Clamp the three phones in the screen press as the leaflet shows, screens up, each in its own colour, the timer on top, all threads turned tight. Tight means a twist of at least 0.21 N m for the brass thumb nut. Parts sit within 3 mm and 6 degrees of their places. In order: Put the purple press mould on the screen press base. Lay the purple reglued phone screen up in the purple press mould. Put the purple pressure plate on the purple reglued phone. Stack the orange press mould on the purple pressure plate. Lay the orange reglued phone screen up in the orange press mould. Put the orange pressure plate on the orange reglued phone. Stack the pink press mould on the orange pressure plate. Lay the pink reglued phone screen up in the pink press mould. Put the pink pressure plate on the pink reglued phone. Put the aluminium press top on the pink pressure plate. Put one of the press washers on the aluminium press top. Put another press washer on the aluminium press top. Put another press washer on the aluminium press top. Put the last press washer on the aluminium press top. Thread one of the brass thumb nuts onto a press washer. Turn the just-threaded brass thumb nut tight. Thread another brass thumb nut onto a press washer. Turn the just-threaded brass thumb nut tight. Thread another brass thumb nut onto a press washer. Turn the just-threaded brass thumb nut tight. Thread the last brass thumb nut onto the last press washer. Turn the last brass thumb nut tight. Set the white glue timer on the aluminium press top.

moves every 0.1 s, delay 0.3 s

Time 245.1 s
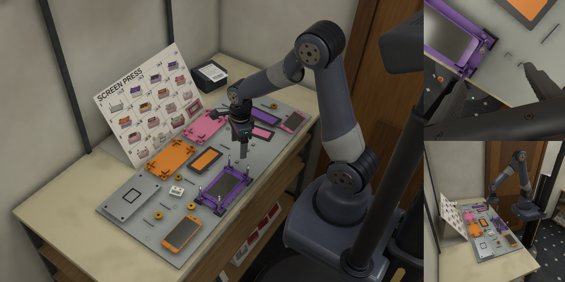C545 R521763505501600493477507597082e562639471

R522509546500518500500
R522509546499518500500
R521509546499518500500
R521509546499519500500
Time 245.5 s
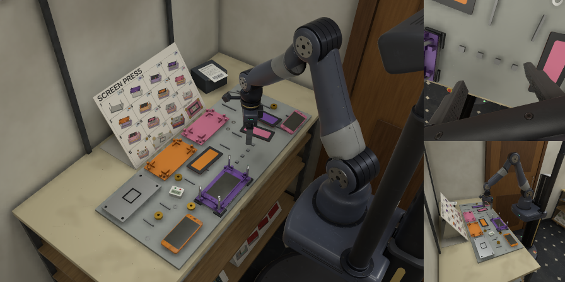C545 R530767526499600491505509599082e563644484

R521510546499519500500
R521510546499518500500
R520509544499518500500
R519508541500517501500
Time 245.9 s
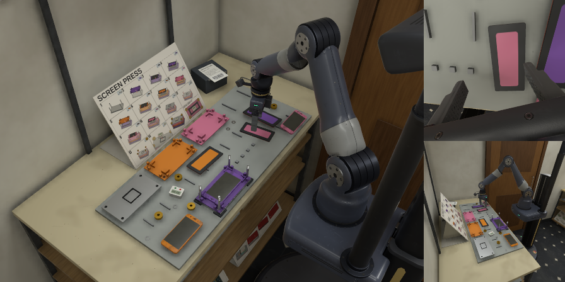C545 R539771546496599489533512594082e567651497

R515506531500513501500
R509503519500508500500
R504501509
hold
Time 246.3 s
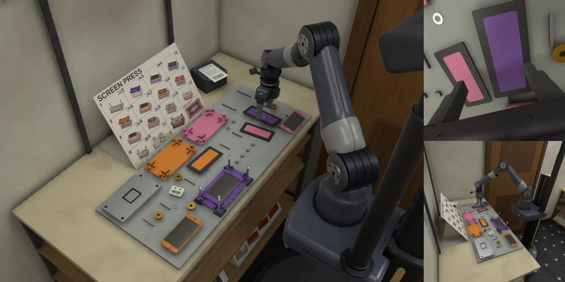C545 R548775565492599489556514582082e571660509

hold
hold
hold
R500499499
R499499498
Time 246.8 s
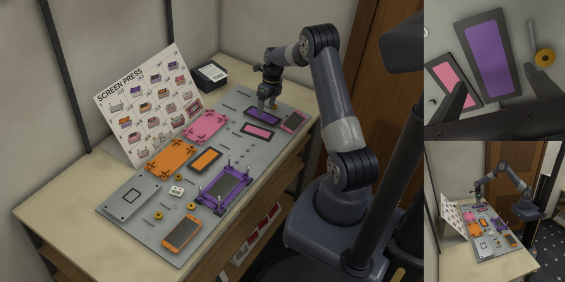C545 R549776568492599489560514579082e573663512

hold
R500499499
hold
hold
R500504499
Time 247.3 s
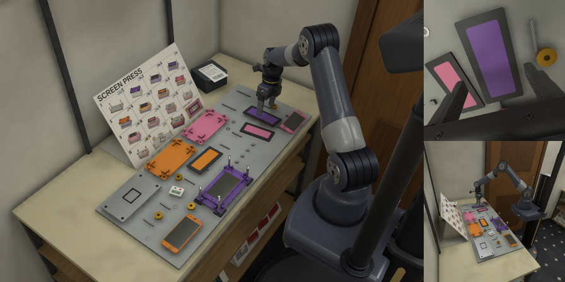C545 R549776568492599489559514579082e573663512

R500509499500501500500
R499515498
R499518498499500500500
R499515498
R500508499
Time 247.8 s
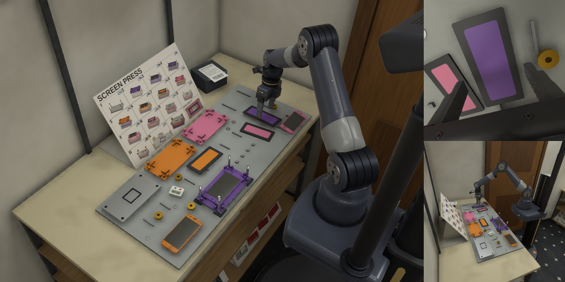C545 R549779568492599489560513579082e572664513

R500503498
hold
hold
R501500499500500500483
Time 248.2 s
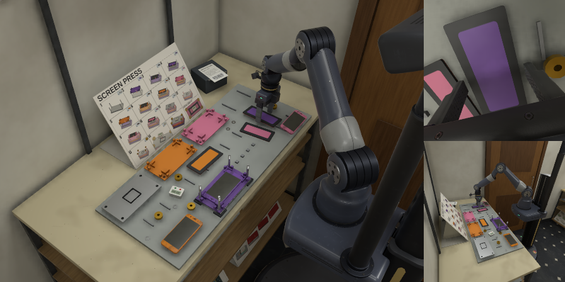C545 R548784568492599488560514579082e571667515

hold
hold
hold
hold
hold
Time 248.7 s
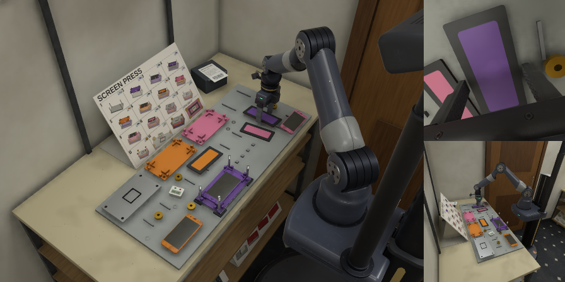C545 R548784567492599488560514579072e571667515

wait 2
R501491500500497500500
R500482497501493500500
R495474485502485499500
R489471472502478499500
R485475461502476499500
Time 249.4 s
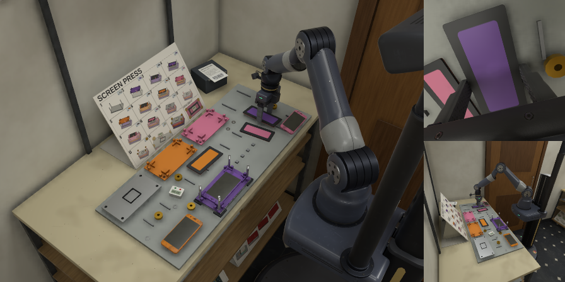C545 R548783567492599488559514580070e571667515

R481482454501478499500
R480487452501479499500
R480488453502479500500
R479488451502478500500
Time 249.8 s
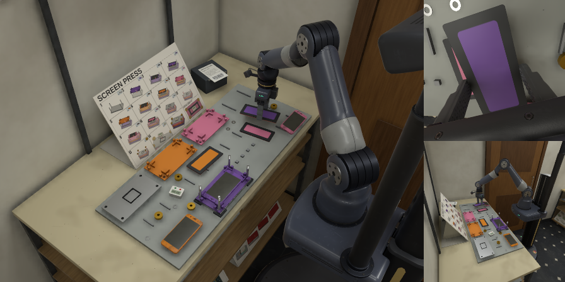C545 R544772557497599490533511594070e569656505

R479488451501478500500
R479488452501478500500
R479488453502478501500
R479489454502479501500
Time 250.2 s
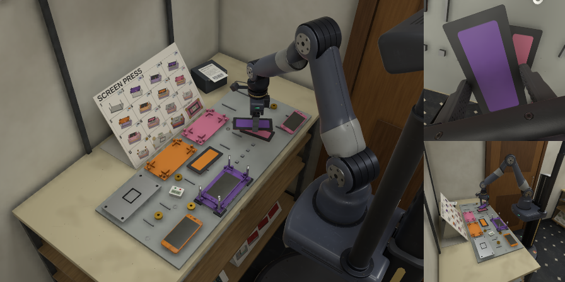C545 R535767536501600493502507600070e565647490

R479488452501479501500
R480488453501479501500
R479488452501478501500
R479489454501478502500
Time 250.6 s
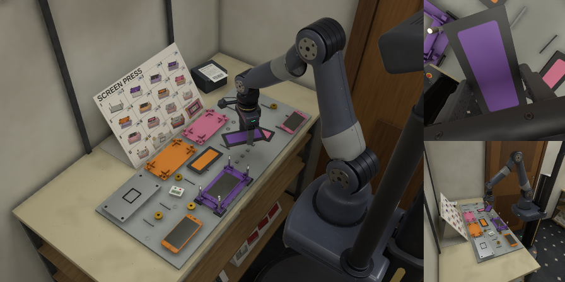C545 R525762515502600496468504595070e563640476

R478491454501478502500
R481500458501479502500
R484510464500481501500
R489520476500488501500
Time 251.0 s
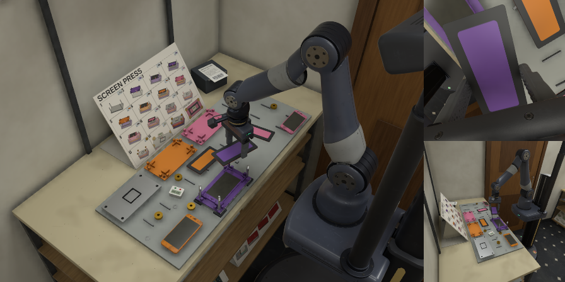C545 R516757494501600499439501579070e564636463

R494527487
R497531494
R499531498
R501526500
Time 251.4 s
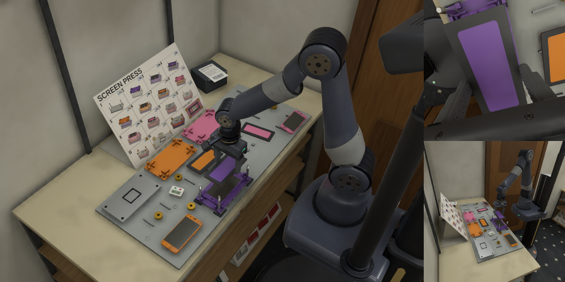C545 R509761479500600501420499560070e560637458

R501519500
R501510500
R501503500
hold
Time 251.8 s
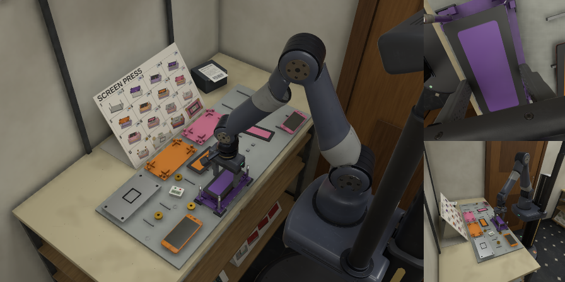C545 R508774477500600501420499560070e549642461

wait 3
R501499501
R501499502
hold
hold
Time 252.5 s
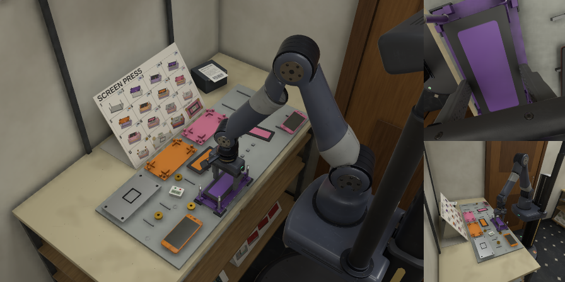C545 R508777477499600501420499560070e547644462

hold
R501503500
R502505499
R501506499
R501506500
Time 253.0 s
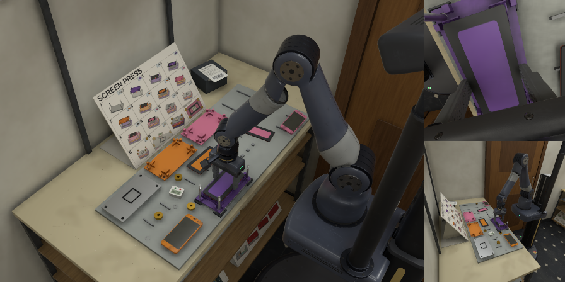C545 R508777478499600501420499560070e547644462

hold
R501501500
hold
hold
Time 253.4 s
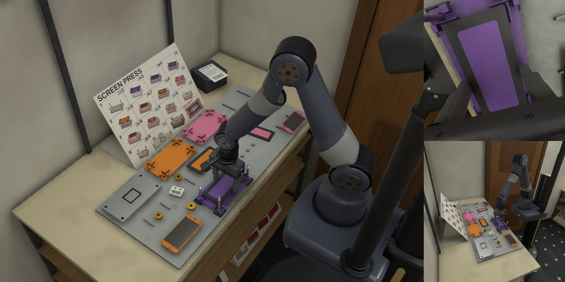C545 R508779477499600501420499560070e545645463

R501501500500500500510
R501501500500500500508
hold
hold
R500495501
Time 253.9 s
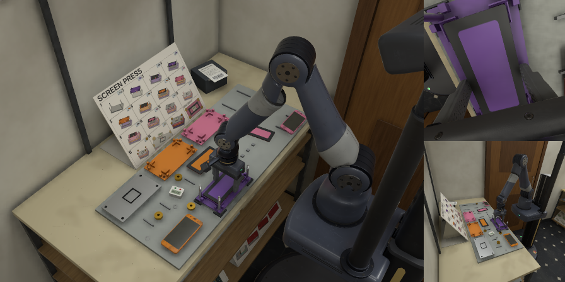C545 R508780477499600501420499560076e545645463

R499488502
R490485508500500500530
R476486517
R465489525
